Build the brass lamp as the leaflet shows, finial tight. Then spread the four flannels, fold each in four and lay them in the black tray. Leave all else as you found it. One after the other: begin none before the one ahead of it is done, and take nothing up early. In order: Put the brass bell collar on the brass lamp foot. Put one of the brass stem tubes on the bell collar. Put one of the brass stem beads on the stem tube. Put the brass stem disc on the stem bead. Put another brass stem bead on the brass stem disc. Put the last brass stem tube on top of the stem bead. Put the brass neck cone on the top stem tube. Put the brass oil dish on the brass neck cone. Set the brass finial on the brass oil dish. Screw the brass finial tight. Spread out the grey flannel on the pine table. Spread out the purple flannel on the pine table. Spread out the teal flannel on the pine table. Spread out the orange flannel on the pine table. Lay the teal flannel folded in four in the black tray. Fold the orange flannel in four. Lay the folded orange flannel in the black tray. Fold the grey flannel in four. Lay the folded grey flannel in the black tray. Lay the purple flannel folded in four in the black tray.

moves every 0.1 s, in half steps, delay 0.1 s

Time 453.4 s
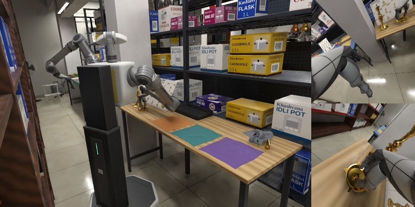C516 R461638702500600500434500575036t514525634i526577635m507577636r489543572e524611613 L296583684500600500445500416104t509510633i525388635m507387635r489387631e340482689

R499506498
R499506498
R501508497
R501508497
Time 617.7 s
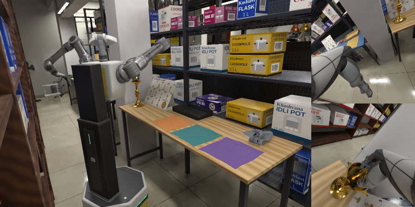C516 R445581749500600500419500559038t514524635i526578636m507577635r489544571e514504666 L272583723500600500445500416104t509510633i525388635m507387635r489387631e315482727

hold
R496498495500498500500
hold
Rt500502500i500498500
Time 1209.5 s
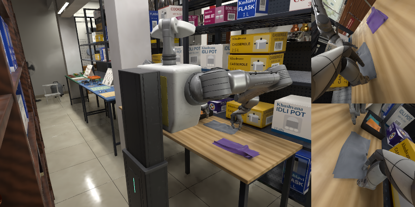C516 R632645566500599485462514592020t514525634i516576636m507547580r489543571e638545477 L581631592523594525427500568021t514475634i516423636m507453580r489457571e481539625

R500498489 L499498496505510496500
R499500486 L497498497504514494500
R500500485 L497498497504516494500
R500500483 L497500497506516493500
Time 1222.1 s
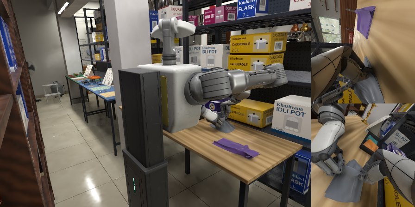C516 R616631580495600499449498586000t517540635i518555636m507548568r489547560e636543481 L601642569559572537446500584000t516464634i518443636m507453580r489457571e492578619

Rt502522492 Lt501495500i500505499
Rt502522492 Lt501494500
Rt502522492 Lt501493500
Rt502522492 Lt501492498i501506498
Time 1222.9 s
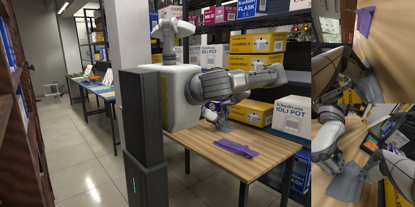C516 R616631580495600499449498586000t517540635i518555636m507548568r489547560e636543481 L601642569559572537446500584000t516462635i518445635m507452576r489456568e492578619

Rt502522492 Lt503475491m500500497r500500497
Rt502522492 Lt503475491m500500497r500500497
R499496496t502522492 L499494498499500503500t503475491m500500497r500500497
R499490496t502522492 L499488498498500505500t503475491m500500497r500499497
R497484499499500498500t502522492 L499478496495500509500t503475491m500500497r500499497
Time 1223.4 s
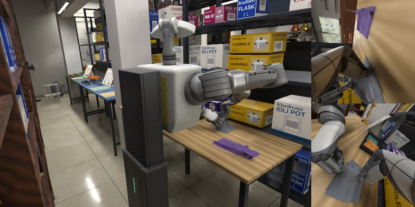C516 R616630580495600499449498586000t517540635i518555636m507548568r489547560e636543481 L601641569558573537446500584000t516462635i518445635m507452572r489456564e493576620

R497480499t502522492 L497470497494500511500t503475491m500500497r500499497
R497478499499500498500t502522492 L496466500492500512500t503475491m500500497r500499498
R497476499t502522492 L497466499492500512500t503475491m500499498
R497476499501500497500t502522492 L499466498492500512500t503475491r500498499
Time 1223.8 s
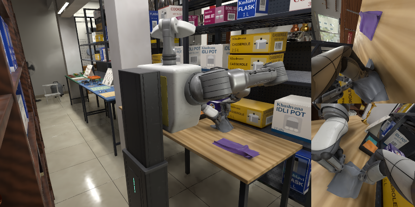C516 R616626580496600498449500586000t517540635i518555636m507548568r489547560e636539481 L600635569552579533446500584000t516462635i518445635m507452569r489455561e496565623

R499476496500502496500t502522492 L499466498494500511500t503475491
R499476496501502497500t502522492e496474501 L499466498497500508500t503475491
R497476497503500497500t502522492e498480501 L499466498498500505500t503475491
R497476497t502522492e499486498 L499466498498500505500t503475491
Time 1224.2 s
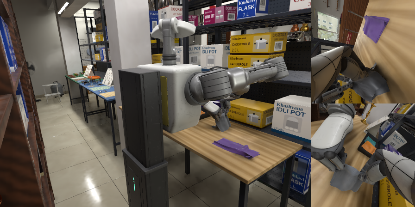C516 R616622580498600499450500586000t517540635i518555636m507548568r489547560e636533481 L600629569546584529446500584000t516462635i518445635m507451568r489453560e499554625

R499476496501500497500t502522492 L499468498498500505500t503475491
R499478496501502497500t502522492 L499468498498500505500t503475491
R497476499503502497500t502522492 L499466498497500503500t503475491
R497478497t502522492 L499472498497500503500t503475491
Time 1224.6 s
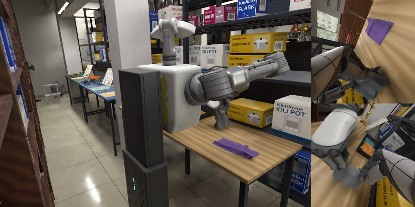C516 R616617581500600500450500587000t517540635i518555636m507548568r489547560e635528480 L600622569543586528446500584000t516462635i518445635m507451568r489453560e500546625

R499482496501500497500t502522492 L499478498t503475491
Rt502522492 L501486497t503475491
R499496496t502522492 Lt503475491
Rt502522492 Lt503475491
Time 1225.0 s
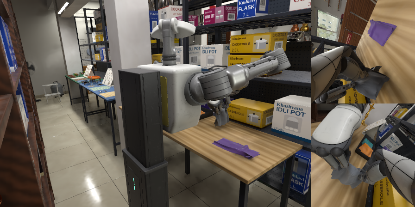C516 R616614581502600501450500587000t517540635i518555636m507548568r489547560e635526480 L600618570542587527446500584000t516462635i518445635m507451568r489453560e500543625

Rt502522492 L499498496t503475491
Rt502522492 Lt503475491
Rt502522492 Lt503475491
Rt502522492 Lt503475491
Rt502522492 Lt503475491
Rt502522492 Lt503475491
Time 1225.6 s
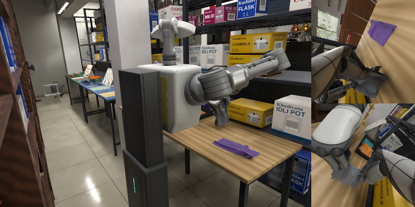C516 R616614581502600501450500587000t517540635i518555636m507548568r489547560e635526480 L600618569542587527446500584000t516462635i518445635m507451568r489453560e500543625

Rt502522492 Lt503475491
R504494500499500498500t502522492 L504494500t503475491
R510490504499500496500t502522492 L510490504497500499500t503475491
R514486509500500494500t502522492 L517486510495500498500t503475491
R520482512499502492500t502522492 L523480515497500497500t503475491
R523478515497502493500t502522492 L526478516496500495500t503475491
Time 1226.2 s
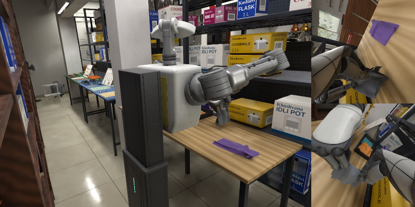C516 R619612582505600500450503587000t517540635i518555636m507548568r489547560e634525481 L603616572543587525446503584000t516462635i518445635m507451568r489453560e501540625

R523478515497500493500t502522492 L526478516494500496500t503475491
R523478515496500491500t502522492 L524478516494498496500t503475491
R523478515498502490500t502522492e484494526 L526478516494500496500t503475491
R520482512499502492500t502522492e487496520 L520482513496500495500t503475491
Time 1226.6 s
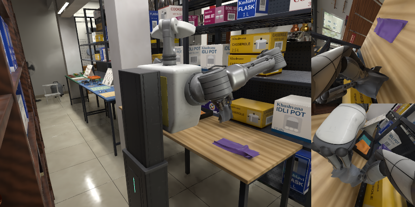C516 R624608586511599497452508587000t517540635i518555636m507548568r489547560e632524485 L609612575546586521446508584000t516462635i518445635m507451568r489453560e502536625

R514486507498500494500t502522492e490504517 L514486509t503475491
R508490503499500496500t502522492 L508492503499500498500t503475491
Rt502522492 Lt503475491
Rt502522492 Lt503475491
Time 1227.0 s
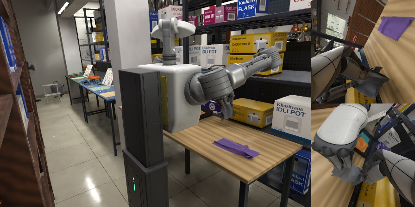C516 R627606588514599496452511587000t517540635i518555636m507548568r489547560e630523487 L612609578547586519447510584000t516462635i518445635m507451568r489453560e503535625

Rt502522492 Lt503475491
Rt502522492 Lt503475491
Rt502522492 Lt503475491
Rt502522492 Lt503475491
Rt502522492 L500500496t503475491
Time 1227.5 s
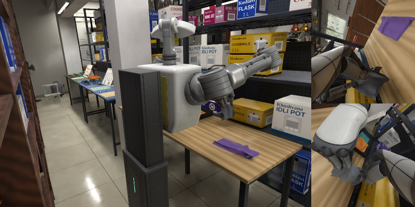C516 R627606588515599496452511587000t517540635i518555636m507548568r489547560e630523487 L612609578547586519447510584000t516462635i518445635m507451568r489453560e503535625

Rt502522492 Lt503475491
Rt502522492 L499498496t503475491
Rt502522492 Lt503475491
Rt502522492 Lt503475491
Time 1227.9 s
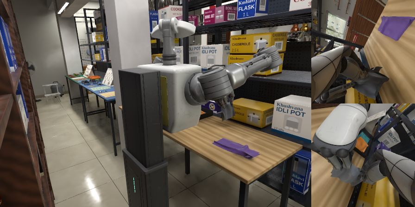C516 R627606588514599496452511587000t517540635i518555636m507548568r489547560e630523487 L612609577547586519447510584000t516462635i518445635m507451568r489453560e503535625

Rt502522492 Lt503475491
Rt502522492 Lt503475491
Rt502522492 Lt503475491
Rt502522492 Lt503475491
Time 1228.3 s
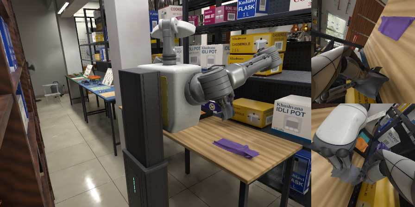C516 R627606588514599496452511587000t517540635i518555636m507548568r489547560e630523487 L612609578547586519447510584000t516462635i518445635m507451568r489453560e503535625

Rt502522492 Lt503475491 B500506500
Rt502522492 Lt503475491 B501516500
Rt502522492 L496500500498500501500t503475491 B502528499
Rt502522492 Lt503475491 B503538500
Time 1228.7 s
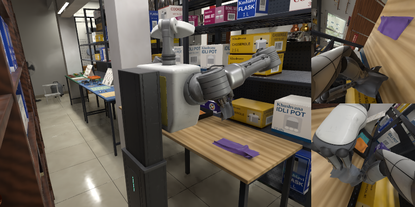C516 R625605593514599496452510587000t517540635i518555636m507548568r489547560e627523492 L609609582547586520447510584000t516462635i518445635m507451568r489453560e500535631

Rt502522492 L496500506t503475491 B503547500
Rt502522492 Lt503475491 B504553500
Rt502522492 Lt503475491 B504557499
Rt502522492 Lt503475491 B504559499
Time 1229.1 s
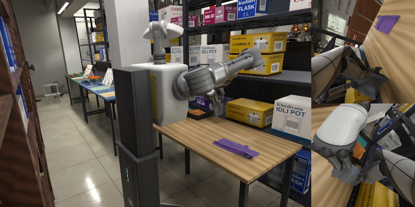C516 R613606614514599496452511587000t517540635i518555636m507548568r489547560e616523512 L598610603547586519447511584000t516462635i518445635m507451568r489453560e489535650

Rt502522492 Lt503475491 B504558500
Rt502522492 Lt503475491 B504555500
Rt502522492 Lt503475491 B503550500
Rt502522492 Lt503475491 B503544500
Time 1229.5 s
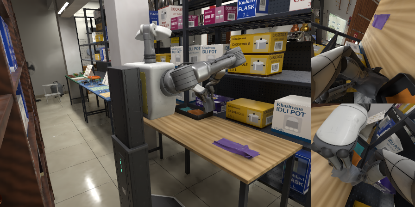C516 R602606635515599495453511587000t517540635i518555636m507548568r489547560e605523533 L586610624547586519447511584000t516462635i518445635m507451568r489453560e478535672

Rt502522492 Lt503475491 B503534500
Rt502522492 Lt503475491 B502523500
Rt502522492 Lt503475491 B500511500
Rt502522492 Lt503475491
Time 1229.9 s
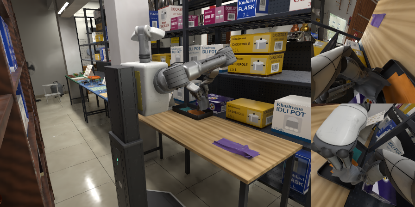C516 R597606645515599495453511587000t517540635i518555636m507548568r489547560e600523542 L581610634547586518447511584000t516462635i518445635m507451568r489453560e473535681

Rt502522492 Lt503475491
Rt502522492 Lt503475491
Rt502522492 Lt503475491
Rt502522492 Lt503475491
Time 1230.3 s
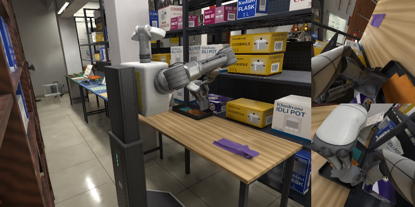C516 R597606644514599496453511587000t517540635i518555636m507548568r489547560e600523543 L582610633547586519447511584000t516462635i518445635m507451568r489453560e473535681

Rt502522492 Lt503475491
Rt502522492 Lt503475491
Rt502522492 Lt503475491
Rt502522492 Lt503475491
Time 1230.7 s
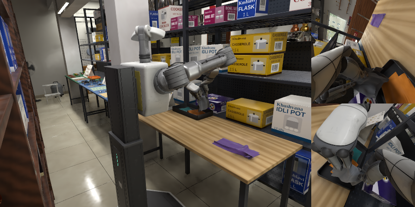C516 R597606644514599496453511587000t517540635i518555636m507548568r489547560e600523543 L581610633547586519447511584000t516462635i518445635m507451568r489453560e473535681

Rt502522492 Lt503475491
Rt502522492 Lt503475491
Rt502522492 Lt503475491
Rt502522492 Lt503475491
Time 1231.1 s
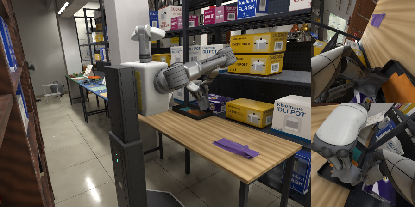C516 R597606644514599496453511587000t517540635i518555636m507548568r489547560e600523543 L581610634547586519447511584000t516462635i518445635m507451568r489453560e473535681

Rt502522492 Lt503475491
R500498494t502522492 L502498493t503475491 B500501500
R503498490t502522492 L503498490t503475491 B500503500
R504498490t502522492 L503498490t503475491 B500505500
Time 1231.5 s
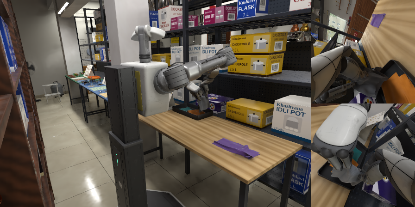C516 R597606644514599496453511587000t517540635i518555636m507548568r489547560e600523543 L582610633547586519447511584000t516462635i518445635m507451568r489453560e473535682

R506498487t502522492 L504498490t503475491 B500506500
R507498484t502522492 L507498486t503475491 B500507500
R508498482t502522492 L510498481t503475491 B500509500
R509498479t502522492 L511498479t503475491 B500510500
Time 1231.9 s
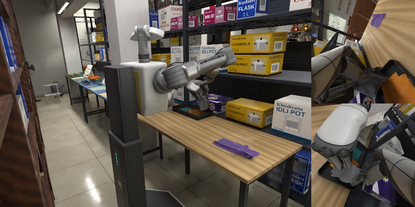C516 R597606644514599496453511587000t517540635i518555636m507548568r489547560e600523543 L582610633547586519447511584000t516462635i518445635m507451568r489453560e474537684

R511496479t502522492 L511498479t503475491 B500511500
R512498476t502522492 L510498477t503475491 B500513500
R513498473t502522492 L513498473t503475491 B500514500
R515498473t502522492 L513498473t503475491 B500514500
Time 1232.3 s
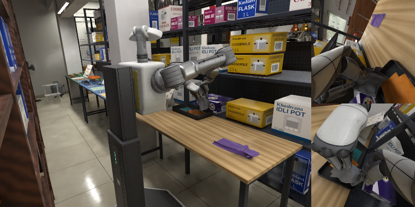C516 R597606644515599496453511587000t517540635i518555636m507548568r489547560e599522543 L582610633547586519447511584000t516462635i518445635m507451568r489453560e475539688

R515498473t502522492e509500484 L515498473t503475491 B500515500
R516498470t502522492 L516498470t503475491 B500515500
R514498471t502522492 L517498472t503475491 B500516500
R516498470t502522492 L516498470t503475491 B500516501
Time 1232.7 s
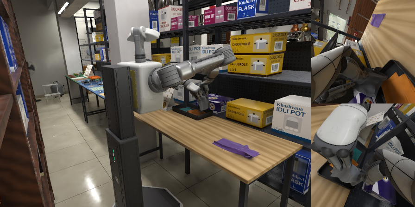C516 R597606644515599496453511587000t517540635i518555636m507548568r489547560e598521543 L582610633547586519447511584000t516462635i518445635m507451568r489453560e477542692

R516498470t502522492 L516498470t503475491 B500516500
R516498470t502522492 L516498470t503475491 B500516500
R518498469t502522492 L518498469t503475491 B500517500
R516498470t502522492e508500482 L516498470t503475491 B500516500
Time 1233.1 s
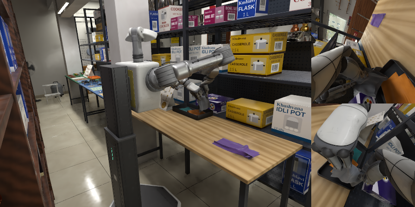C516 R597606644515599496453511587000t517540635i518555636m507548568r489547560e597521544 L582610633547586519447511584000t516462635i518445635m507451568r489453560e478544696

R512498471t502522492 L514498471t503475491 B500515500
R515496473t502522492 L515498473t503475491 B500515500
R515498473t502522492 L515498473t503475491 B500514500
R512498476t502522492 L512498476t503475491 B500513500
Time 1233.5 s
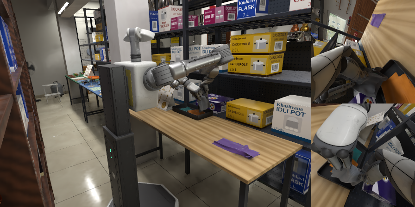C516 R597606644515599496453511587000t517540635i518555636m507548568r489547560e595520544 L582610634547586519447511584000t516462635i518445635m507451568r489453560e480547700

R510498477t502522492 L510498477t503475491 B500512501
R511498479t502522492 L511498479t503475491 B499511500
R510498481t502522492 L510496481t503475491 B499510500
R508498482t502522492 L508496482t503475491 B500509500
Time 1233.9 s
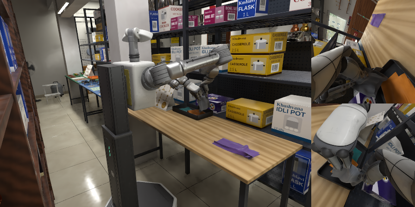C516 R597606644515599496453511587000t517540635i518555636m507548568r489547560e594520544 L581610633547586519447511584000t516462635i518445635m507451568r489453560e482548702

R505498485t502522492 L506498487t503475491 B501507500
R504500490t502522492 L504500490t503475491 B500506500
R505500491t502522492 L504500490t503475491 B500504500
Rt502522492 Lt503475491 B500503500
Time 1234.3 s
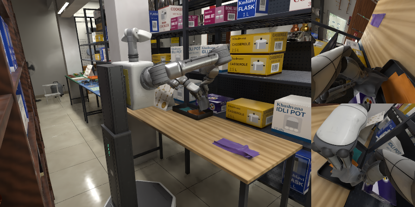C516 R597606645514599496452511587000t517540635i518555636m507548568r489547560e593521545 L581610634547586519447511584000t516462635i518445635m507451568r489453560e482549703

R498496494t502522492 Lt503475491
Rt502522492 L499498498t503475491
Rt502522492 Lt503475491
Rt502522492 Lt503475491
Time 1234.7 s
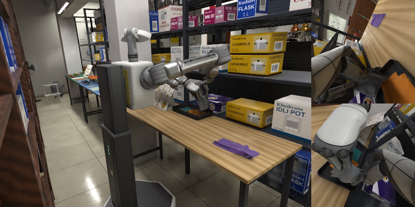C516 R597606644515599496452511587000t517540635i518555636m507548568r489547560e593520545 L581610634547586519447511584000t516462635i518445635m507451568r489453560e482549703

Rt502522492 Lt503475491
Rt502522492 Lt503475491
Rt502522492 Lt503475491
Rt502522492 Lt503475491
Rt502522492 Lt503475491
Rt502522492 Lt503475491
Rt502522492 Lt503475491
R494502502497500499500t502522492 L496502501499500498500t503475491
R492506507497500497500t502522492 L492506507497500497500t503475491
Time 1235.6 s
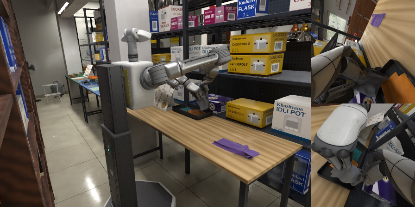C516 R596606645515599495452512587000t517540635i518555636m507548568r489547560e593520546 L581610634547586519447511584000t516462635i518445635m507451568r489453560e482549704

R491510514494500496500t502522492 L489510515494500496500t503475491
R488514520491500495500t502522492 L486514519491500495500t503475491
R485516521491500495500t502522492 L487516520491500493500t503475491
R487516520491500495500t502522492 L487518520491500493500t503475491
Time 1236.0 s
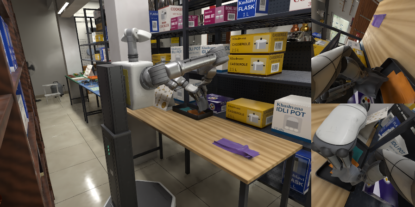C516 R594609649518598489453518586000t517540635i518555636m507548568r489547560e590521553 L579613638551585514447518583000t516462635i518445635m507451568r489453560e475555706

R488516520491500495500t502522492 L486518519491500495500t503475491
R487516520491500495500t502522492 L487516520491500495500t503475491
R487516520491500495500t502522492 L487516520491500495500t503475491
R486514519491500495500t502522492 L488516518491500493500t503475491
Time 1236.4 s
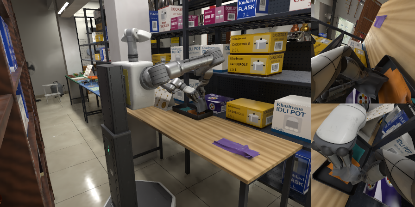C516 R592613654521596483454526585000t517540635i518555636m507548568r489547560e587523562 L576617642554584508448525582000t516462635i518445635m507451568r489453560e467562708

R486514519493500494500t502522492e479510545 L486516519493500494500t503475491
R487512520496500495500t502522492e479510540 L485514521496500495500t503475491
R485510521497500497500t502522492 L487510520497500497500t503475491
R486508519t502522492 L486508519t503475491
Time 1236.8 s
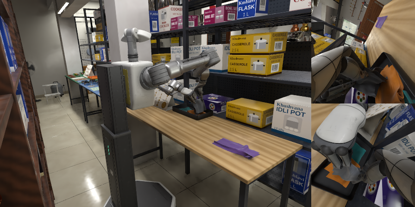C516 R589616659524595478455531584000t517540635i518555636m507548568r489547560e583525570 L574620647557582504449531580000t516462635i518445635m507451568r489453560e460566708

R486508519t502522492 L485508521t503475491
R484506519t502522492 L485506521t503475491
R483504522t502522492 L484506519t503475491
R483504522t502522492 L482506520t503475491
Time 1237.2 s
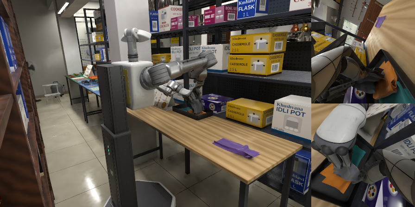C516 R586618664524595478455531583000t517540635i518555636m507548568r489547560e580527574 L570622652557582504449531580000t516462635i518445635m507451568r489453560e455565710

R482506520t502522492 L485508521t503475491
R484506519t502522492 L485506521t503475491
R489504515t502522492 L487504516t503475491
R491502510t502522492e487510516 L491502510t503475491
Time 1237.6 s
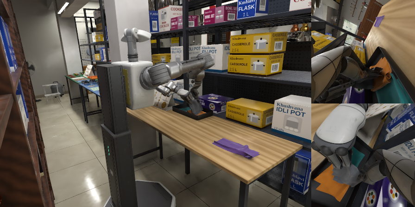C516 R583620669524595478455531584000t517540635i518555636m507548568r489547560e577530579 L567624657557582504449531580000t516462635i518445635m507451568r489453560e451564711

R494500502t502522492e491506514 L495500504t503475491
Rt502522492 Lt503475491
R499498496t502522492 Lt503475491
Rt502522492 Lt503475491
Rt502522492 Lt503475491
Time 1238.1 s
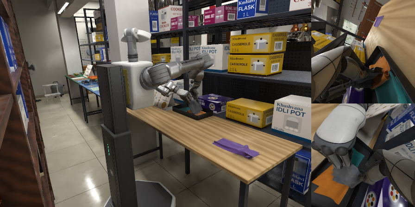C516 R582620669524595478455531584000t517540635i518555636m507548568r489547560e576530580 L567624658557582504449531580000t516462635i518445635m507451568r489453560e451563711

Rt502522492 Lt503475491
R496498501t502522492 L496500501t503475491
R492500507t502522492 L494502507t503475491
R490502513503500501500t502522492 L490502513501500502500t503475491
R487504516t502522492 L485504517t503475491
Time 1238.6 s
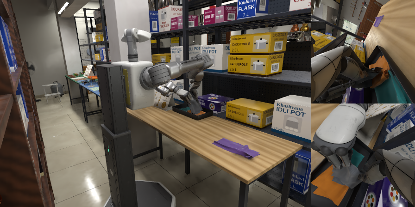C516 R581620671524595478455531584000t517540635i518555636m507548568r489547560e575531581 L566624659557582504449531580000t516462635i518445635m507451568r489453560e450562711

R485504517503500501500t502522492 L486504519503500501500t503475491
R483504517t502522492 L484504519t503475491
R486504519503500501500t502522492 L486504519503500501500t503475491
R485504517t502522492 L486506519t503475491
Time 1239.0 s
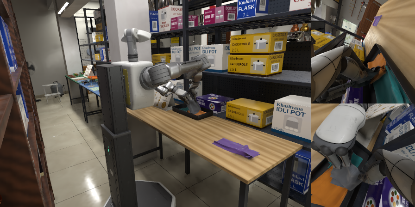C516 R578622676523595479454529584000t517540635i518555636m507548568r489547560e573534585 L563626664556583505449529581000t516462635i518445635m507451568r489453560e447560712

R487506516504500500500t502522492 L486506519503500501500t503475491
R485508517t502522492 L485508517503500503500t503475491
R487510516503500501500t502522492 L487510516503500503500t503475491
R486512514505500502500t502522492 L489512515503500503500t503475491
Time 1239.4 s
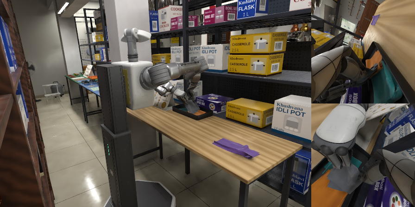C516 R576624680522596481454527585000t517540635i518555636m507548568r489547560e570538588 L560628669555583507448527581000t516462635i518445635m507451568r489453560e445557713

R488514513t502522492e483518517 L489514515t503475491
R490514513504500500500t502522492 L488514513505500502500t503475491
R486514514505500502500t502522492 L486516514t503475491
R487514511505500502500t502522492 L488514513503500503500t503475491
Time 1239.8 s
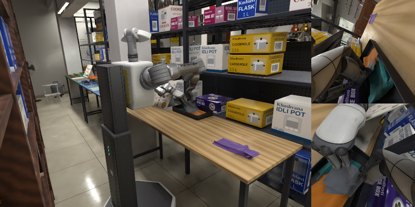C516 R573627684521597484454524585000t517540635i518555636m507548568r489547560e567541590 L557631673553584509448524582000t516462635i518445635m507451568r489453560e443557713

R489514511505500502500t502522492 L490516513503500503500t503475491
R489516511505500502500t502522492 L491516510505500502500t503475491
R491518510505500502500t502522492 L491518510505500502500t503475491
R489518511505500502500t502522492 L491518510505500502500t503475491
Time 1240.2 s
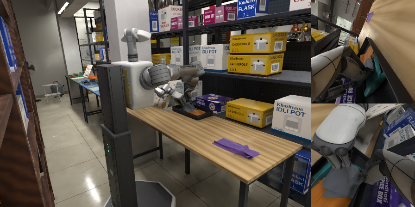C516 R571631688519597487453520586000t517540635i518555636m507548568r489547560e565546592 L555635676552585512448520583000t516462635i518445635m507451568r489453560e443557713

R490514506504500500500t502522492 L492514507503500503500t503475491
R494508502504500500500t502522492 L493510505503500503500t503475491
R496502500t502522492 L496504501t503475491
Rt502522492 Lt503475491
